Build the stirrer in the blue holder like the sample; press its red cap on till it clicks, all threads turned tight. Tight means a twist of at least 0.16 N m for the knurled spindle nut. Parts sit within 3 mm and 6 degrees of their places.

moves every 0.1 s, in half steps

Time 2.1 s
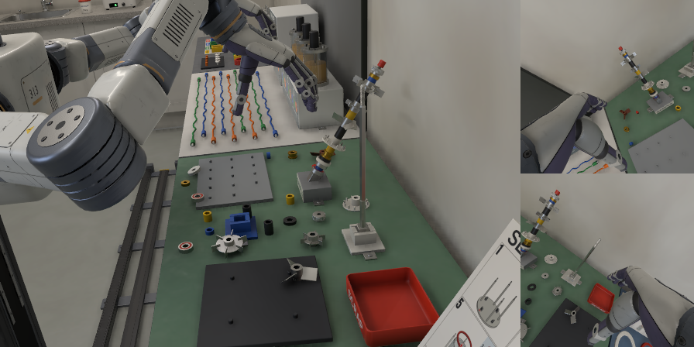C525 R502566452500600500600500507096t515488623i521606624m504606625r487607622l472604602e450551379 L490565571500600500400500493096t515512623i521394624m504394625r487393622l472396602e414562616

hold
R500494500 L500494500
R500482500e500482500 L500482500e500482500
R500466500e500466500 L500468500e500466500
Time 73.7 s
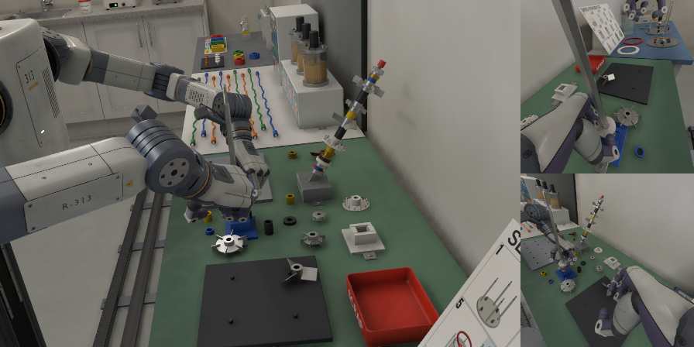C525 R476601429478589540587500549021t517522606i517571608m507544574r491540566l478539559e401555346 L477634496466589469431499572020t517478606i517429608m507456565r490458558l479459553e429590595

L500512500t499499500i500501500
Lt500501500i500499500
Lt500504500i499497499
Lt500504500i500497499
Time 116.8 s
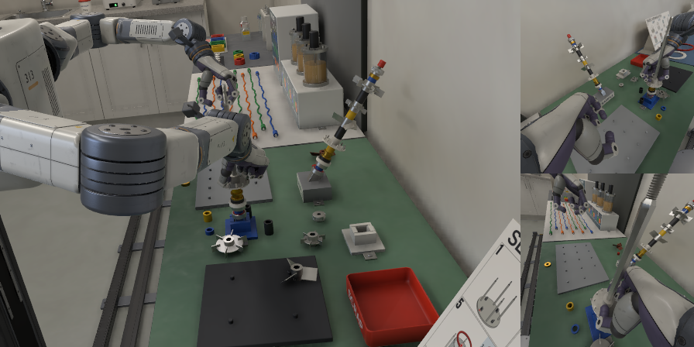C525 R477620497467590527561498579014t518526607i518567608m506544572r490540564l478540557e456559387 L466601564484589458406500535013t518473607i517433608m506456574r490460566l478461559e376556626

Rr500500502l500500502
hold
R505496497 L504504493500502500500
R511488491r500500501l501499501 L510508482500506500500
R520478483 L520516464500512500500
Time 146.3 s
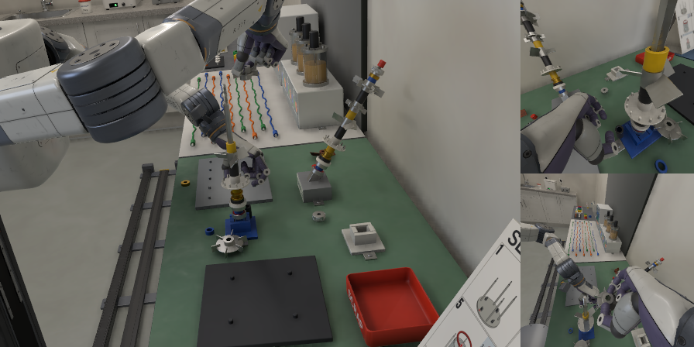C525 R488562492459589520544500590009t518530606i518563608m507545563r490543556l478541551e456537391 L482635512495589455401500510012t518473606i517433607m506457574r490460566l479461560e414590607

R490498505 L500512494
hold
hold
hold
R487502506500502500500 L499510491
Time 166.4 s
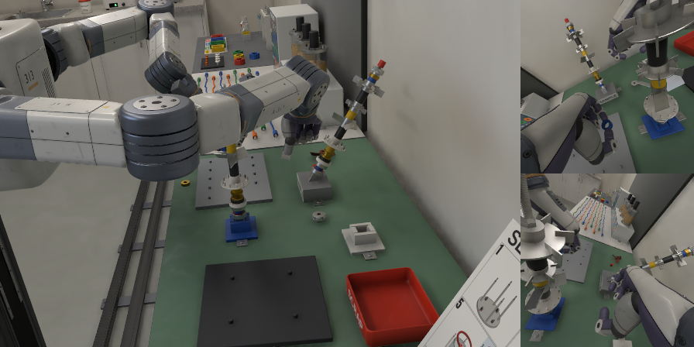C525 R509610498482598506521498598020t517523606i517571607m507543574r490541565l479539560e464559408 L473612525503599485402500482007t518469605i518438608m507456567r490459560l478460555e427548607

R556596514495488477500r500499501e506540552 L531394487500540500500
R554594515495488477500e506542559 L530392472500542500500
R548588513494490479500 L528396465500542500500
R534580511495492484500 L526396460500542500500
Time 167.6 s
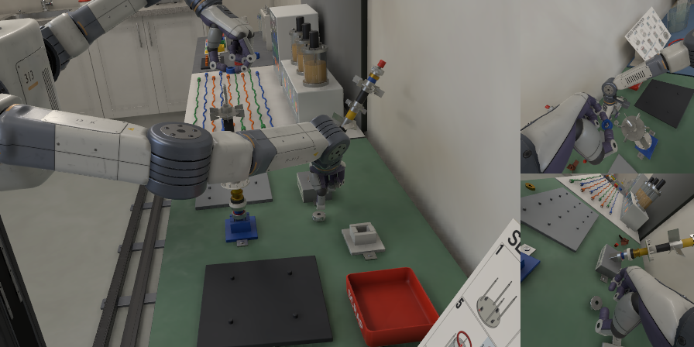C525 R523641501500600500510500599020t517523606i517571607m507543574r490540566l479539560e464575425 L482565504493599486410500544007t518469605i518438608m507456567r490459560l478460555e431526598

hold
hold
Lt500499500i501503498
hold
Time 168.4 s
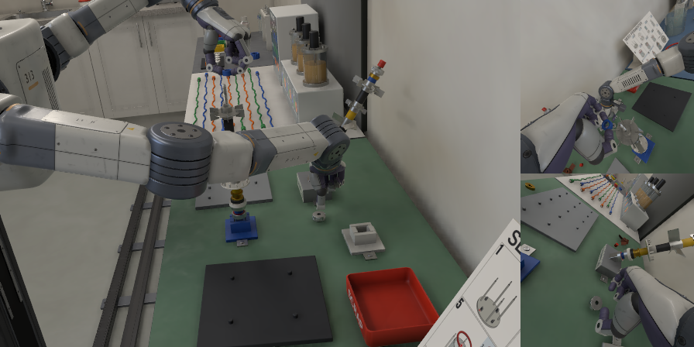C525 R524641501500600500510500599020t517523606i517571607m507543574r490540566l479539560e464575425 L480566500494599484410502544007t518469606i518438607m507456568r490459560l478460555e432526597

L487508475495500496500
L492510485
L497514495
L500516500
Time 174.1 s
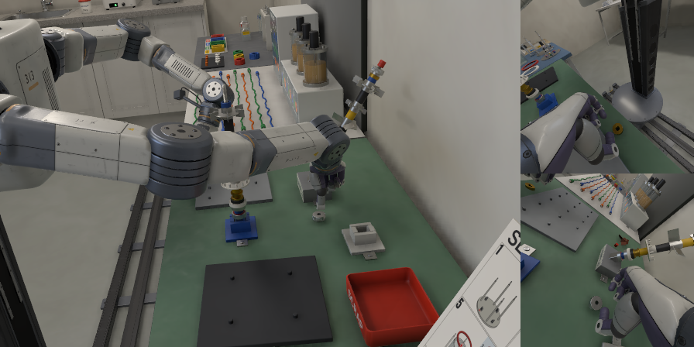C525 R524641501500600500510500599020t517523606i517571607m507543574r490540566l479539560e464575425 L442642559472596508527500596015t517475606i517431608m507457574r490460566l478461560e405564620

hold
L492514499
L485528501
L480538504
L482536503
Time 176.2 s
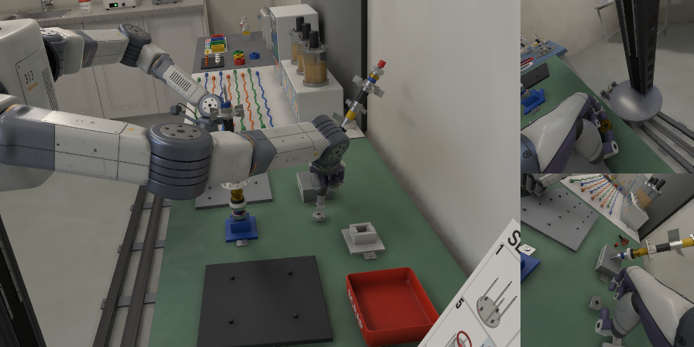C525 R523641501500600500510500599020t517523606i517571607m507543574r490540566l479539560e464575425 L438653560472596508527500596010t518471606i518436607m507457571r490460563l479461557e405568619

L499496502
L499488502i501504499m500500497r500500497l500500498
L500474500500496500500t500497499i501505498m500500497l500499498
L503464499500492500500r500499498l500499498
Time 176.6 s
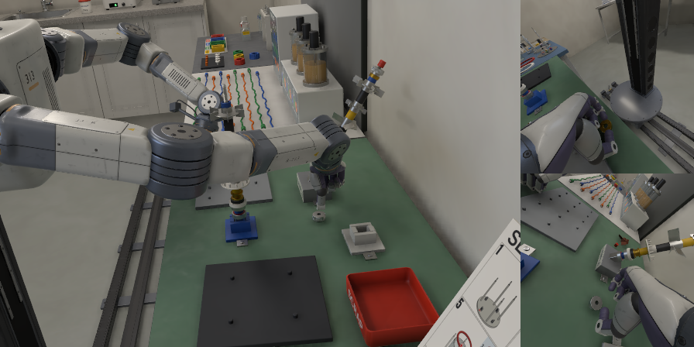C525 R524641501500600500510500599020t517523606i517571607m507543574r490540566l479539560e464575425 L438650560472596508526500597010t517471606i518436608m507456567r490460560l479460554e404567620

L509448492500486500500m500499498l500499498
L516438484500482500500
L531428470500478500500t500498499i500503499m500499500r499499499e499474504
L543424459499474502500m500500501r499499500l500500501
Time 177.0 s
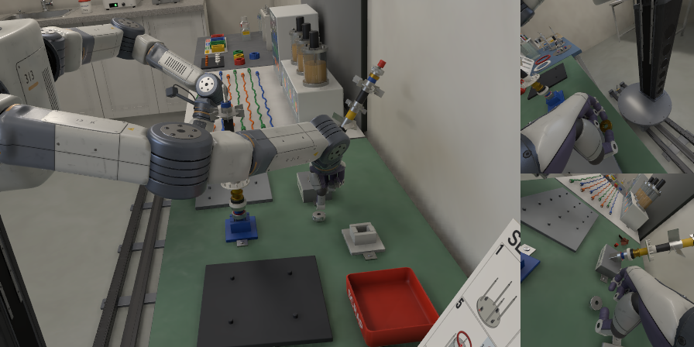C525 R523641501500600500510500599020t517523606i517571607m507543574r490540566l479539560e464575425 L442637556471596504513500599010t518471606i518436608m507455566r490459559l478459553e401563621

L553418448499470502500m500501502
L553418446500470500500r500500501
L554414444500470500500
L554414444500470500500
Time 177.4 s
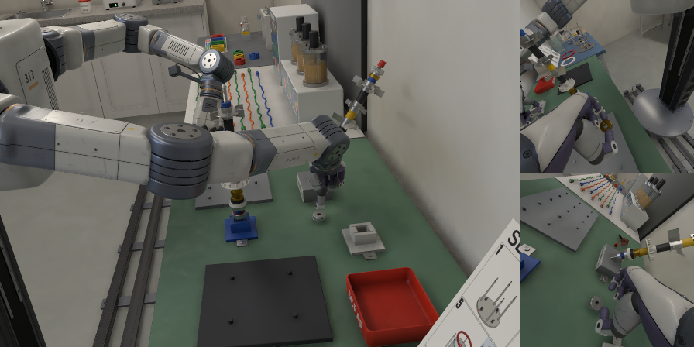C525 R523641501500600500510500599020t517523606i517571607m507543574r490540566l479539560e464575425 L453620545470595498492500600009t518471606i517436608m507457568r490459560l478459554e406559620

L556416444500468500500e533472488
L556416444500468500500e537468484
L556416444498468499500e537470484
L554416444498470499500e541468477
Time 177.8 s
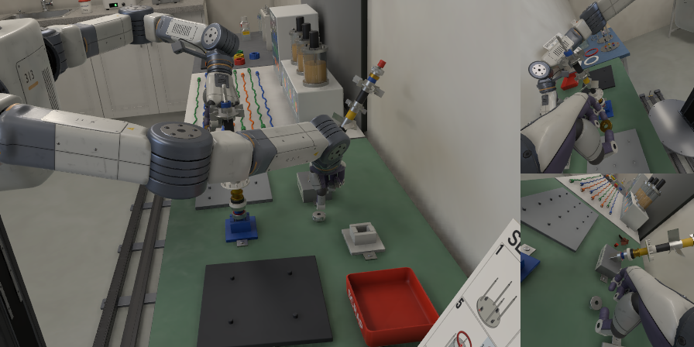C525 R524641501500600500510500599020t517523606i517571607m507543574r490540566l479539560e464575425 L464604533472595492471500596009t518471606i517436608m507457568r490459560l478459554e413554617

L554416444500470500500
L554416444500470500500
L556418444500468500500
L556416444501468498500
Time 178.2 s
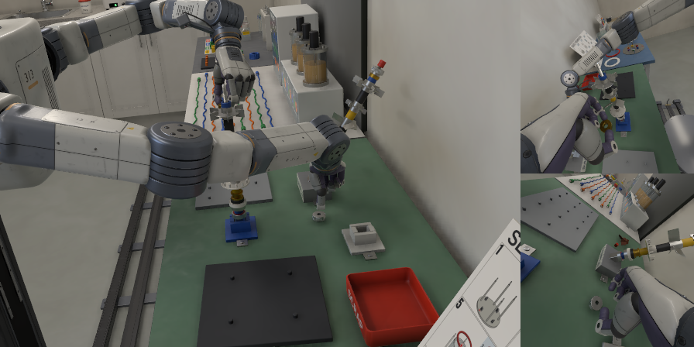C525 R524641501500600500510500599020t517523606i517571607m507543574r490540566l479539560e464575425 L475587522474595486452499588009t518471606i517436608m507457568r490459560l478459554e421547612

L554416444501468498500e539448464
L551416445500470500500e538446460
L546426450500474500500e531448462
L536434453500476500500
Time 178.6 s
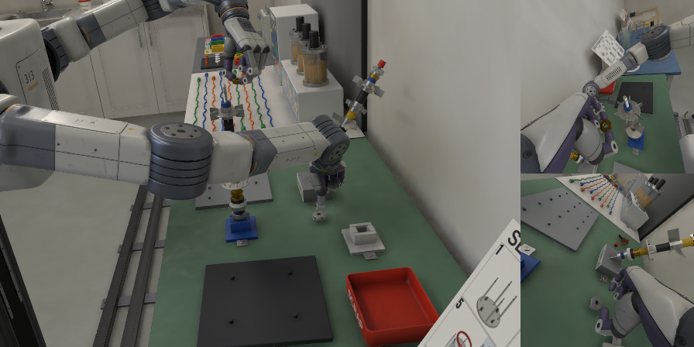C525 R524641501500600500510500599020t517523606i517571607m507543574r490540566l479539560e464575425 L485571511477596482436499577009t518471606i517436608m507457568r490459560l478459554e429537604

L519452456500482500500
L499466458498490499500
L486482464499496497500
L483492474
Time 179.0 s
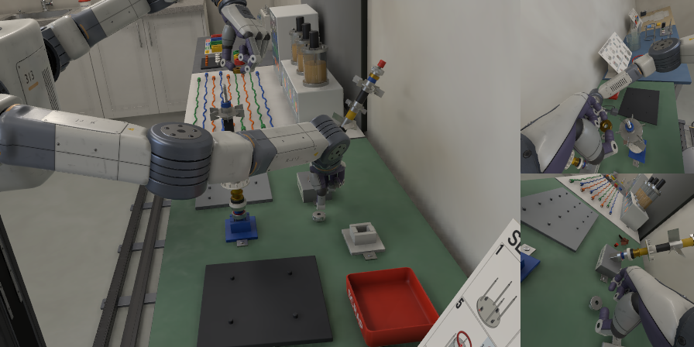C525 R524641501500600500510500599020t517523606i517571607m507543574r490540566l479539560e464575425 L485565503479596480431500572009t518471606i517436608m507457568r490459560l478459554e433531599

L488500486
hold
hold
hold
R500514500 L490500491
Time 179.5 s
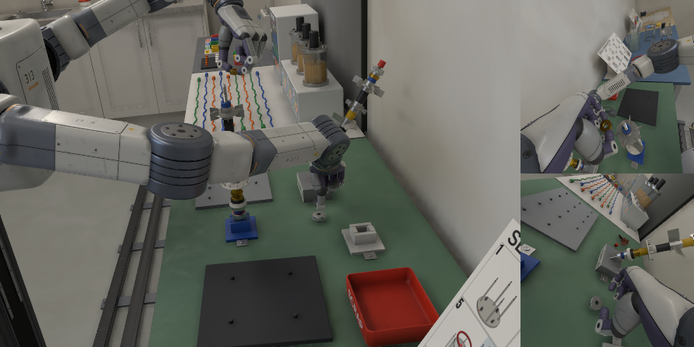C525 R524641501500600500510500599020t517523606i517571607m507543574r490540566l479539560e464575425 L484565502479596480431500572009t518471606i517436608m507457568r490459560l478459554e433530598

R498528499 L483502482
R496538499 L474504475
R498536499 L474504475e501484492
R498532499 L481506481
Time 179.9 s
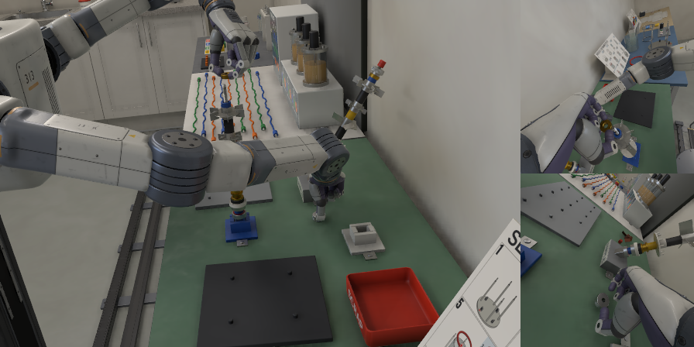C525 R523648501500600500510500599020t517523606i517571607m507543574r490540566l479539560e463578426 L479566497479596480431500572009t518471606i517436608m507457568r490459560l478459554e433529597

R500524500 L487510487
R500518500 L496514494
R500516500t501505500i501495500 L499514497
L500514500
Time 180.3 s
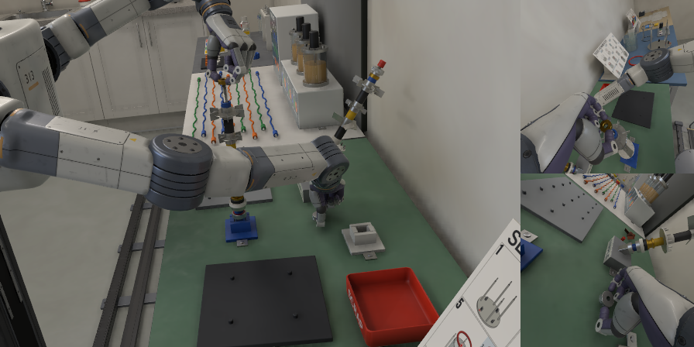C525 R523652501500600500510500599017t517525606i517569607m507543574r490540566l479539560e462581428 L478568496479596480431500572009t518471606i517436608m507457568r490459560l478459554e433528597

L500514500
Rt500498500i499500500 L499516502
Rt499500499i500498499m500500498r500500498l500500499 L501518503
Rt499501499i500497499m500500497r500500497l501500497 L502520501
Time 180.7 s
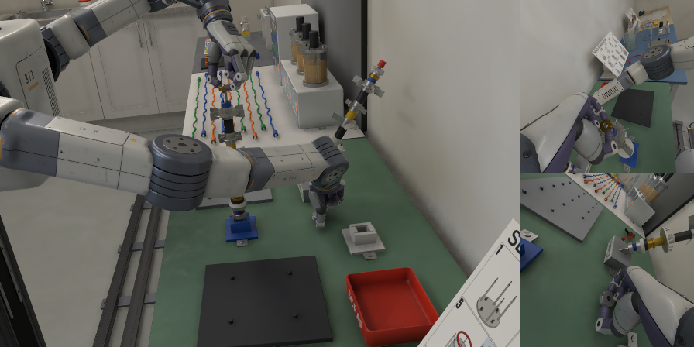C525 R523652501500600500510500599016t517525606i517567607m507544573r490540565l479539559e462581428 L478572496479596480431500572009t518471606i517436608m507457568r490459560l478459554e434530597

Rt500503499i501496499m500500497 L500520500
Rt501503499m500500497r500500497l501500497 L500520500
Rt501503499m500500497r500500497l500500497 L500520500
Ri500496499m500500497 L500520500
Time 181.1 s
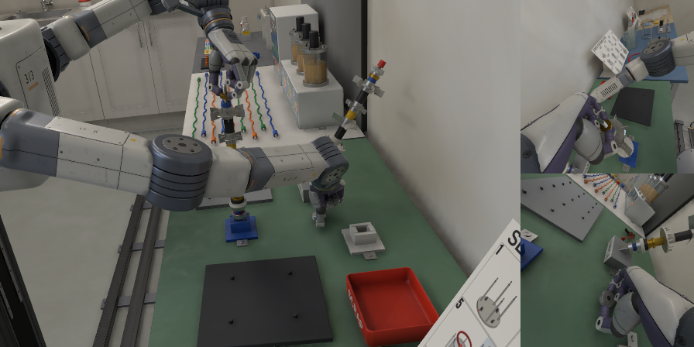C525 R523651501500600500510500599014t518526606i518567608m507544569r491540561l479539555e462581428 L478576496479596480431500572009t518471606i517436608m507457568r490459560l478459554e434532597

Rm500500497r500501497l500501498 L500518500t501499500
Rm500500497 Lt500499500i500501500
Lt500501500i500499500
Rm500501498r499501499l500501499 Lt499503500i499496500
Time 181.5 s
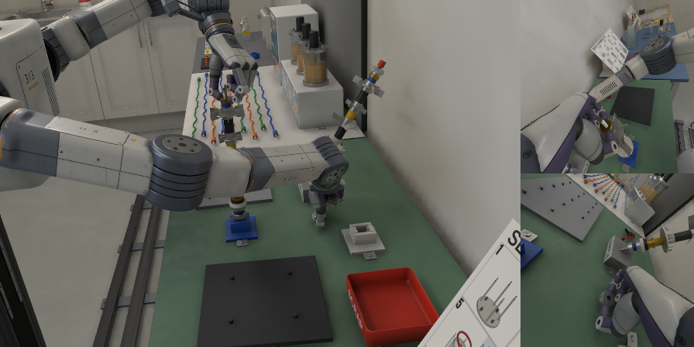C525 R523651501500600500510500599014t518526606i517567608m507544566r491541559l479540554e462581428 L478577496479596480431500572011t518472607i517435609m507457568r490459560l478459554e434533598

Lt499504501
Li500497500
Lt500501500m500500502r500500502l500500501
Lt500500499m500500504r500501503l500500502
Li500500499m500500505r500501504
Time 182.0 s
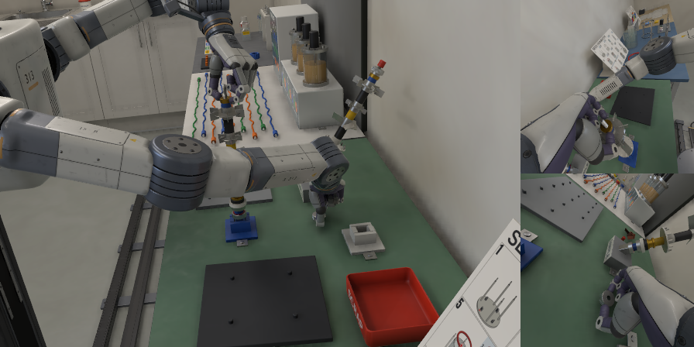C525 R523651501500600500510500599014t518526606i517567608m507545565r490541559l478541553e462581428 L478577496479596480431500572016t517475607i517432609m507457569r490459562l478459555e434533598

Lr500501503l500500502
Lm500500503r500500502
Lr500500502l500500502
hold
hold
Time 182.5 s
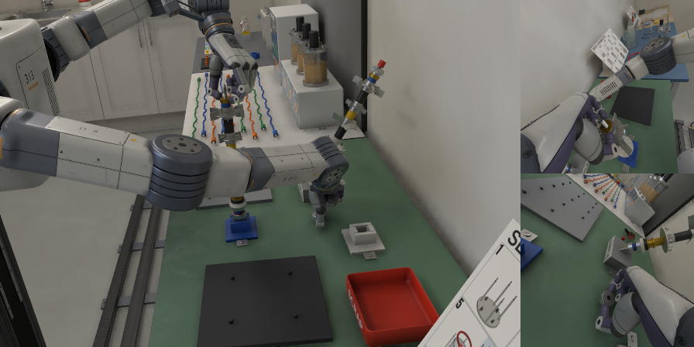C525 R523651501500600500510500599014t518526606i517567608m507545565r490541559l478541553e462581428 L478577496479596480431500572015t517475607i517432608m507457574r490460566l478459558e434533598

R500492500t499504499i501493497r500501499l500500499 L506492506l501501501
R500482500t499505499m500500499r500501498l500501499e505482491 L515482513l501502502
R500470500501502498500t499506498i501492497m500500498l500501498 L526474525l501501501
R499460497500506500500t500506498r500501498 L533474534
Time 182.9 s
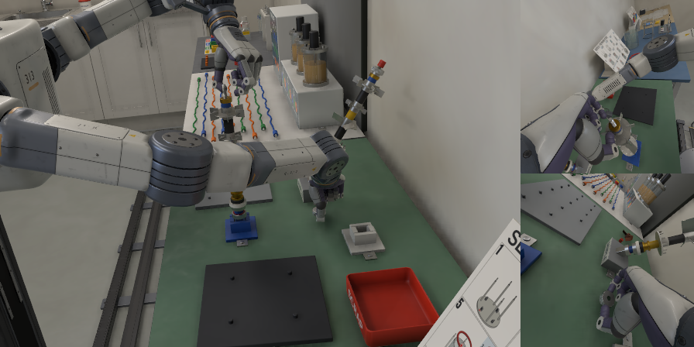C525 R523648501501600500511500599014t517526606i517566608m507545564r490542557l478542552e463578426 L482574499479596480431500572015t517475607i517432608m507457574r490460566l479461560e434533598

R492448491500508500500 L538484544e493502508
R488434484500510500500 L541502549503502499500
R480420470500514500500 L541528555504506495500
R472412457499516502500 L538552558504510493500
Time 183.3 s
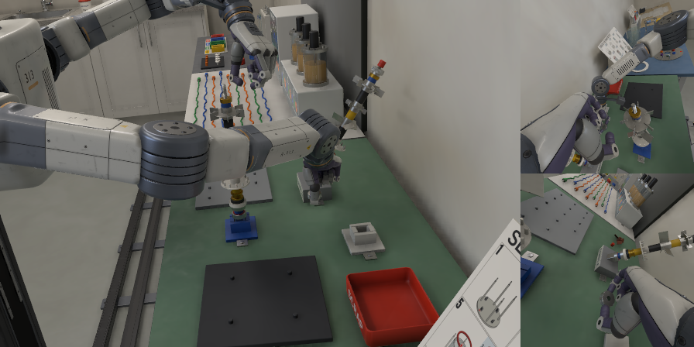C525 R520634497501600500520500598014t517526607i517566608m507545563r490543556l478542551e464570416 L490576510481596481433501574015t517475607i517432608m507457574r490460566l479461559e432535600

R466406449499518502500e490424408 L540568565504510493500
R463400446500518500500 L542576570507510492500
R462400450500518500500 L544578573507512492500
R460398455499518502500 L544576573507512492500e494540511
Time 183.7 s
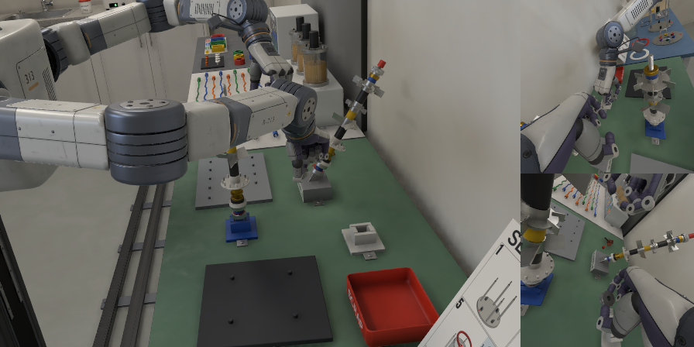C525 R513615486501600500532500595014t517526607i517566608m507545563r490543556l478542551e461556398 L498591524484598487439501579015t517475607i517432608m507457574r490460566l479461559e431544604

R459394466501518503500 L546578574505512491500e498534506
R457392476499518502500 L546578574505512491500t500495500i500504500
R455394490499518502500e476432469 L546578574507512492500t500497499i500502499
R454390500500518500500e477428480 L548576574507512490500t500496500i500503500
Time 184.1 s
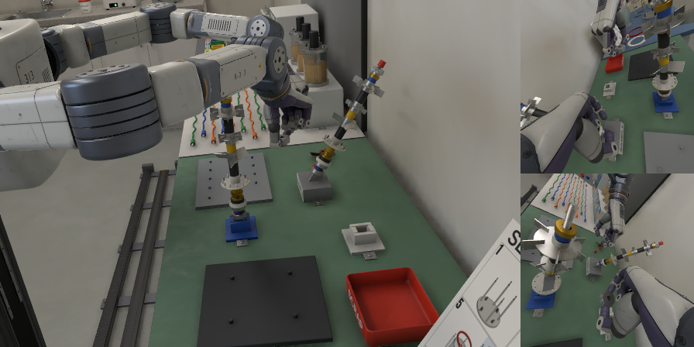C525 R504593482500600500544500590014t517526607i517566608m507545563r490543556l478542551e456542389 L508606539489599492445501584011t517472606i517434607m507457574r490460566l479461559e431552604

R453392510500518500500e480428491 L550574573507512490500t500500499
R453396516499518502500e483434501 L550574573506512489500t500499500
R455398521499518502500e485434508 L552572573507512492500i500502500
R457408522499516502500e486442512 L550574573507512492500i500501500
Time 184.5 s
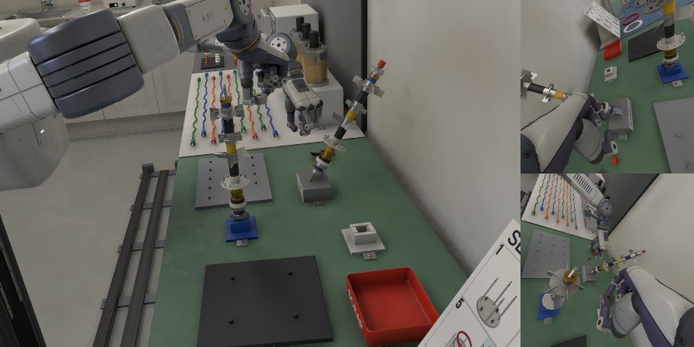C525 R495572485500600500555500584014t517526607i517566608m507545563r490543556l478542551e452529388 L518621553494600496452501588009t517470606i518436608m507457574r490460566l479461559e434560601

R455428528500512500500e489450515 L551572571507512492500t500499499i500502499
R453454529500508500500 L544570565505512491500t500500501i500500501
R460474527 L535566549504508493500i500500501
R470490520 L523564533504504495500t500500501
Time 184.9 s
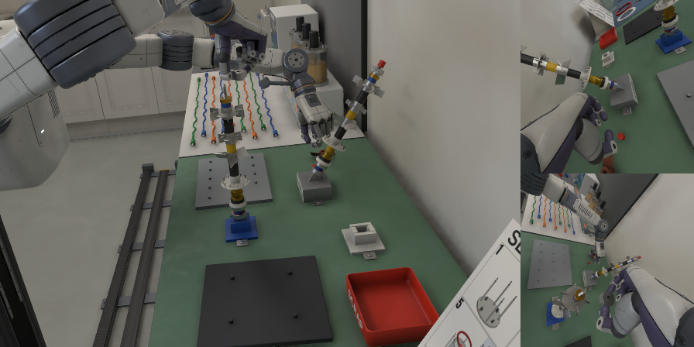C525 R487564491501600500559500581014t517526607i517566608m507545563r490543556l478542551e450520391 L526635565499600499459500591009t517470607i518436608m507457574r490460566l479461559e440568592

R484498512 L513552517503502497500
L506536508i500500499
L501518503
L500506500
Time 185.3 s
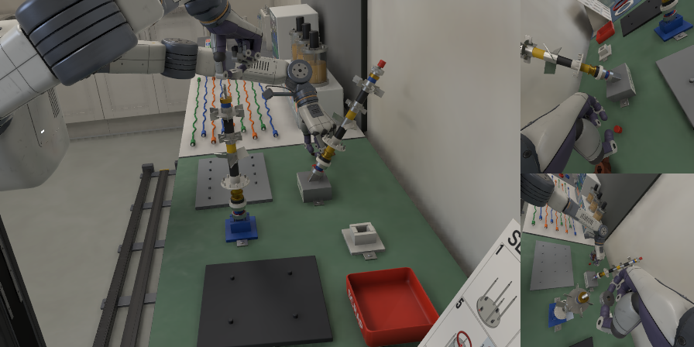C525 R485564492501600500559500581014t517526607i517566608m507545563r490543556l478542551e450520391 L527641567500600500459500591008t517470607i518436608m507457574r490460566l479461559e442573588

hold
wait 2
R489500507
R478502516
R469504524
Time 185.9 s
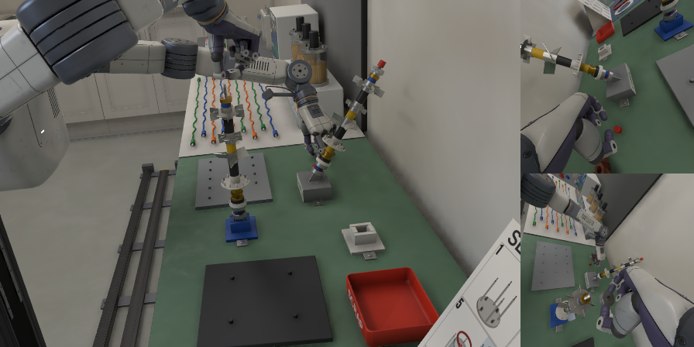C525 R483564493500600500559500581014t517526607i517566608m507545563r490543556l478542551e451519392 L527641566500600500459500591008t517470607i518436608m507457574r490460566l479461559e442573588

R469506524
R480508517
R489512507
R497514501
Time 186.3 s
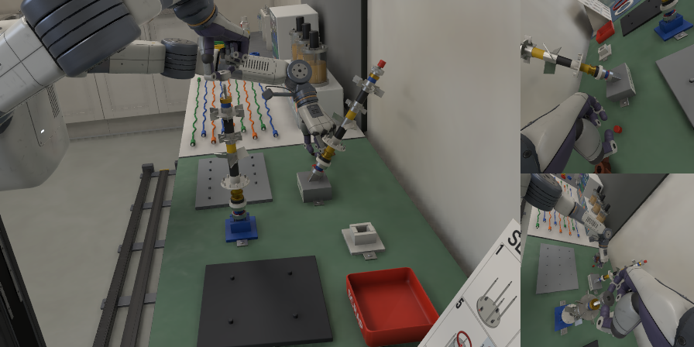C525 R479565496501600500559500581014t517526607i517566608m507545563r490543556l478542551e451518394 L527641567500600500459500591008t517470607i518436608m507457574r490460566l479461559e442573588

R498516499
R500516500e500500500
R500518500
R500520500
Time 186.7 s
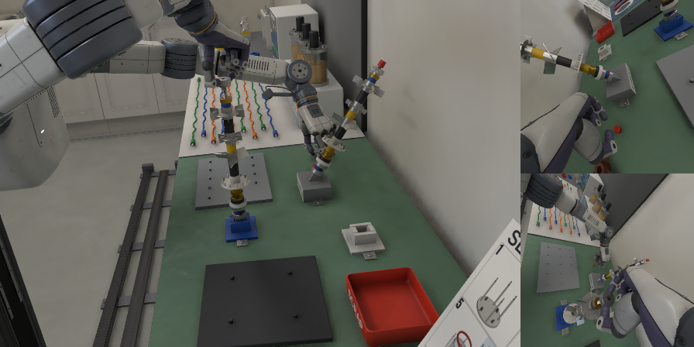C525 R479569496501600500559500581014t517526607i517566608m507545563r490543556l478542551e451519394 L527641567500600500459500591008t517470607i518436608m507457574r490460566l479461559e442573588

R500524500
R500520500
R500514500
hold
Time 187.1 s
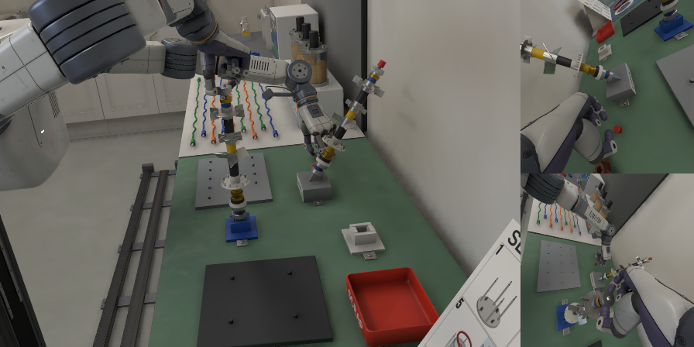C525 R479573496500600500559500581014t517526607i517566608m507545563r490543556l478542551e452521394 L527641567500600500459500591008t517470607i518436608m507457574r490460566l479461559e442573588

R500502500
hold
hold
R500502500500522500500
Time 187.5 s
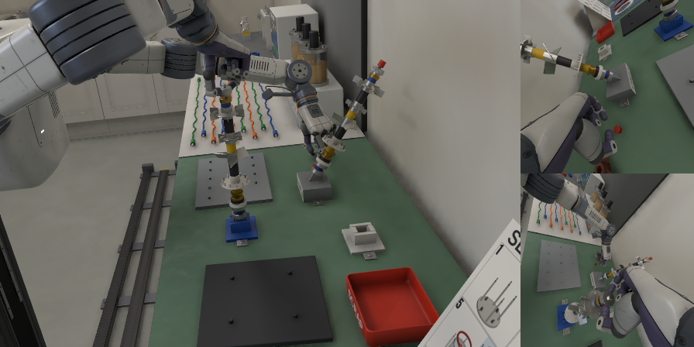C525 R479573496500600500559500581014t517526606i517566608m507545563r490543556l478542551e452521394 L527641567500600500459500591008t517470607i518436608m507457574r490460566l479461559e442573588

R500504500500546500500
R497504501499574502500t502506498i501493497e492448544
R497504501499594502500
R499504502500606500500
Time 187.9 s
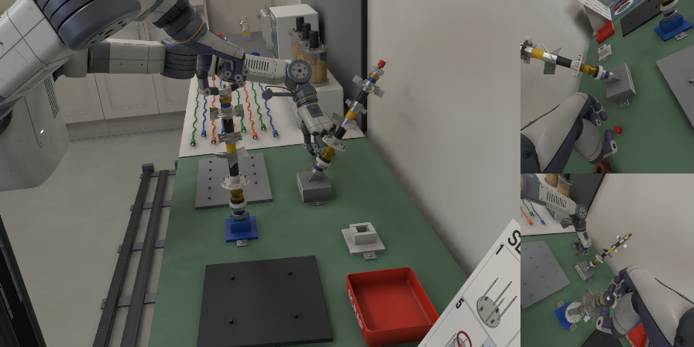C525 R479573496500600500592500540014t517526606i517566607m507545563r490543556l478542551e451512401 L527641566500600500459500591008t517470607i518436608m507457574r490460566l479461559e442573588

R499504502500612500500e494442603
R500504500500612500500
R498504499498614499500
R497504501497612501500e495482612
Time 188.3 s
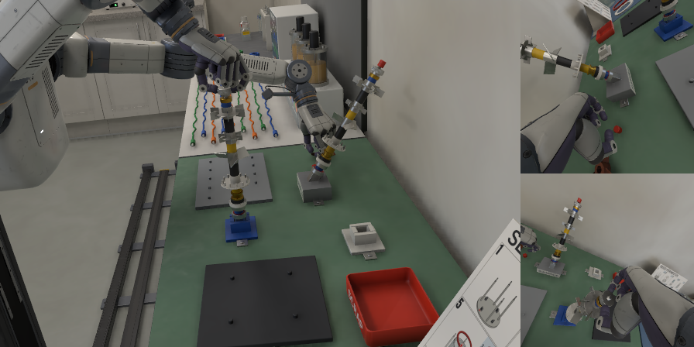C525 R478573496501600501594500465014t517526606i517566607m507545563r490543556l478542551e450503421 L527641567500600500459500591008t517470607i518436608m507457574r490460566l479461559e442573588

R499504502497612501500t501505498i501494498
R499504502497594501500t500502499i500498499
R499504502499572502500t500499500i500501500
R500502500499542502500t500496501i500503500
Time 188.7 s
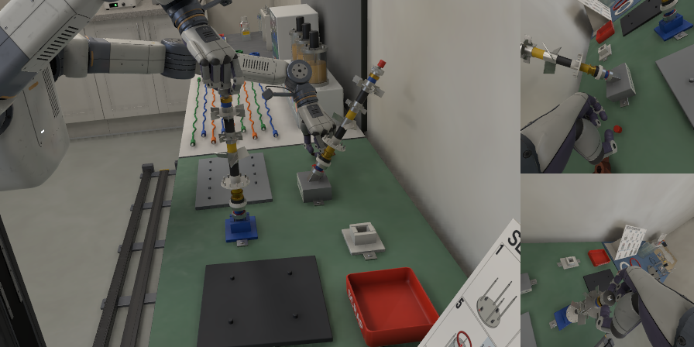C525 R478573497500600500559500419015t517526606i517568607m507545563r490543556l478542551e450503438 L527641567500600500459500591008t517470607i518436608m507457574r490460566l479461559e442573588

R500498500t500494501i500504500
R498490499t499493501i499506500m500499504r500498503l500500502
R498482499500500500500t499497499i499504500m500499507r500498506l500499504
R500476500m500498507r500500505e490484499
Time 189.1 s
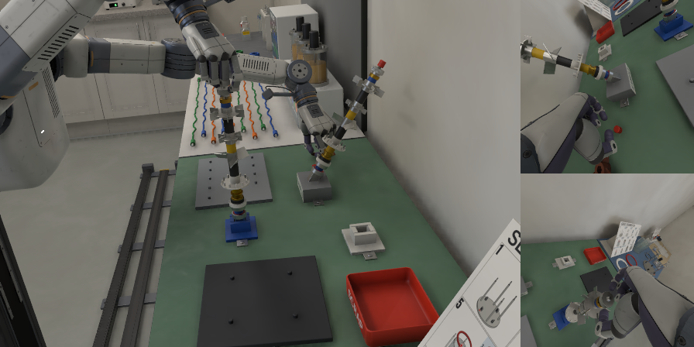C525 R478571497500600500556500417024t516519607i516573608m507543568r490541560l478541554e450503439 L527641567500600500459500591008t517470607i518436608m507457574r490460566l479461559e442573588

R500474500t500501499m500500506r500500503l501498505
R500480500m500500504r500500502
R500486500r500500502
Rm499500502r500500502l500500502
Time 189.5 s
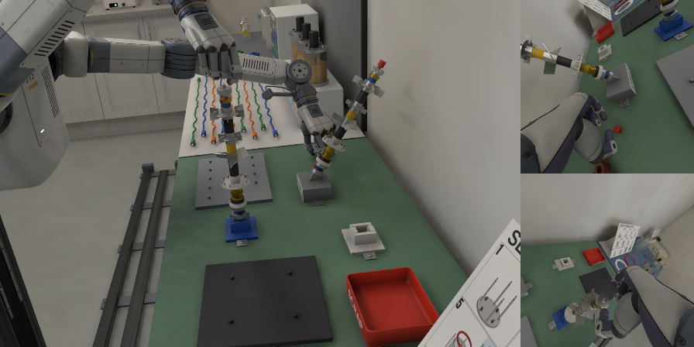C525 R478567497500600500556500417023t516520606i516573608m507543573r490541563l479539558e448501439 L527641567500600500459500591008t517470607i518436608m507457574r490460566l479461559e442573588

Rr500500502
R500500500
Rr500500502
Rr500499501l501499501
Rt500500501i500501501
Rt501496508i500507510m500501510
Rt503486515i501518516m499510530
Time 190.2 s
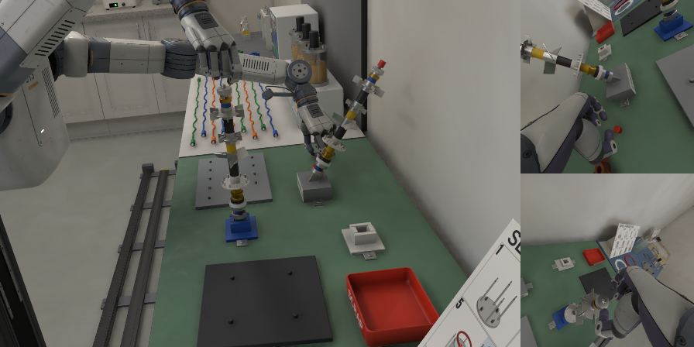C525 R478567497500600500556500417025t517519608i516576611m506543576r490540566l479539560e448501439 L527641567500600500459500591008t517470607i518436608m507457574r490460566l479461559e442573588

Rt501475516i503527514m499538546
Rt498473509i505520507m500553540
Rt498481502i506513501m501547520
Rt498492499i505505499m502531503
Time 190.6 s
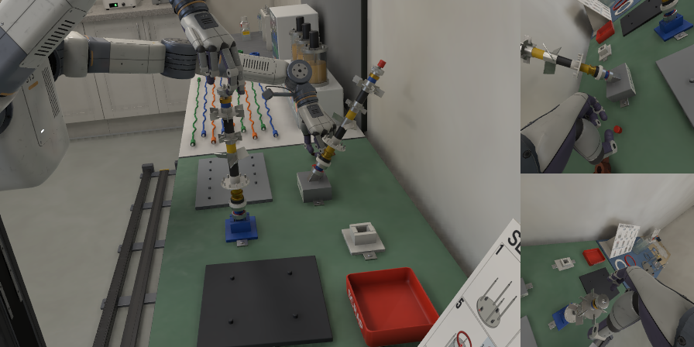C525 R478567497500600500556500417092t516491624i521603625m505592626r490540566l479539560e448501439 L527641567500600500459500591008t517470607i518436608m507457574r490460566l479461559e442573588

Rt499497499m501515499
Ri501501500
R499500502500490500500t499514501i500486501m500488500
R499500502500470500500t499516501i500483501m500487500
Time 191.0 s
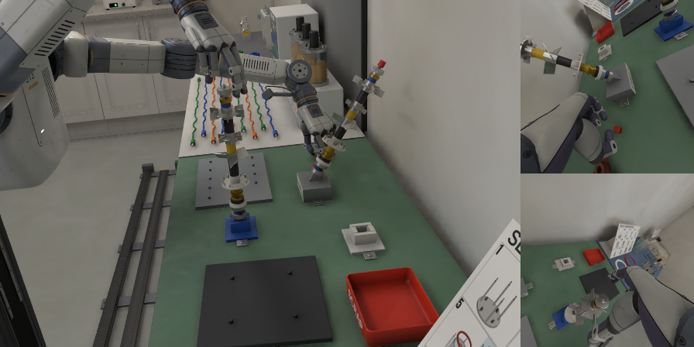C525 R478567497500600500558500418096t515491624i524603625m506603625r490540566l479539560e448501439 L527641567500600500459500591008t517470607i518436608m507457574r490460566l479461559e442573588

R500500500500444500500t500515501m500488500r500500501
R501500498500418500500t500512500i500489500m500488500
R501502498500400500500t500513500i500487500m500488500e504504411
R501504498500392500500t500513500i500487500m500488500
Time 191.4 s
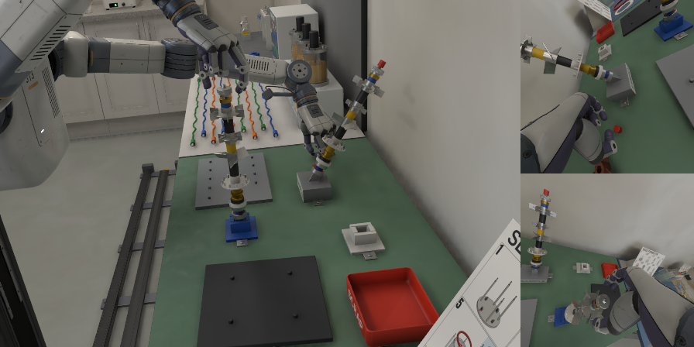C525 R478567497500600500590500456059t515510625i524583625m506585625r490540566l479539560e449501427 L527641567500600500459500591008t517470607i518436608m507457574r490460566l479461559e442573588

R501502498501388498500t500511500i500488500m500488500e506528391
R500502500502390501500t500509500i500495500m500488500
R501502498502390501500t500502500i500495500m500495500e507554395
R501504498500390500500t500503500m500496500
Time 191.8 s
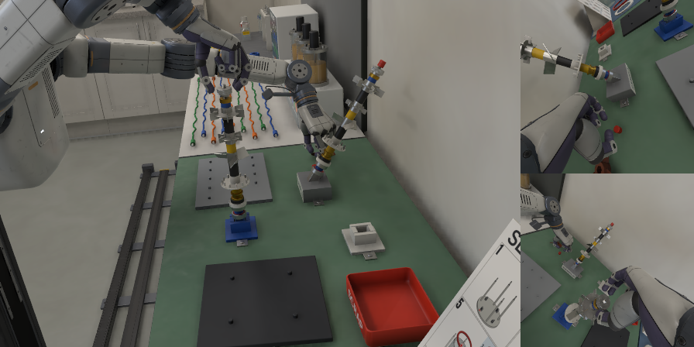C525 R478568497500600500595501530036t515521625i524572625m506572625r490540566l479539560e450508406 L527641567500600500459500591008t517470607i518436608m507457574r490460566l479461559e442573588

R501504498501390498500r500500499
R502502501502396501500t500508498i500496499m500495499r500500498l500501498
R504502499502400501500t500501500i500500501m500499500r499500500l500501500
R504502501500400500500i500501500r500500501
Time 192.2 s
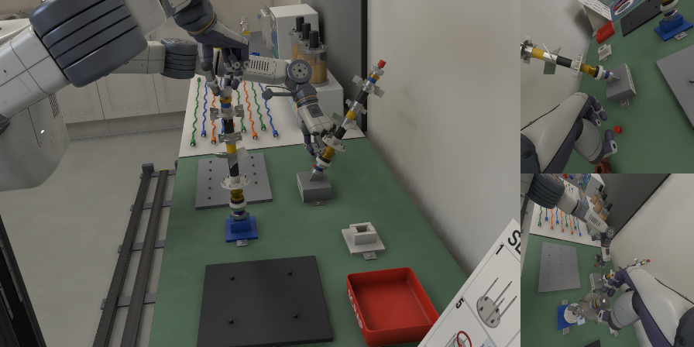C525 R478568496500600500551500586028t515526624i524569625m506569625r490540565l479539559e453523394 L527641566500600500459500591008t517470607i518436608m507457574r490460566l479461559e442573588

R502504501500398500500r500500501l500500501
R502504501500396500500
R502504501500390500500
R502502501500388500500
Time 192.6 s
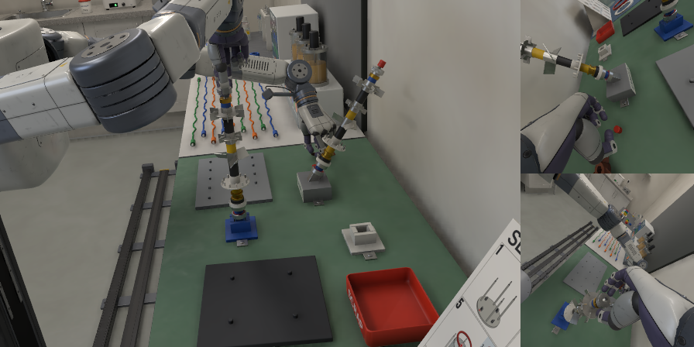C525 R479569496500600500483500598032t515523625i524570625m506570625r490540566l479539560e460538398 L527641566500600500459500591008t517470607i518436608m507457574r490460566l479461559e442573588

R501504503500388500500e533532586
R501504503500388500500
R499502502498392499500t500506500i500496500m500495500
R499504502498408499500
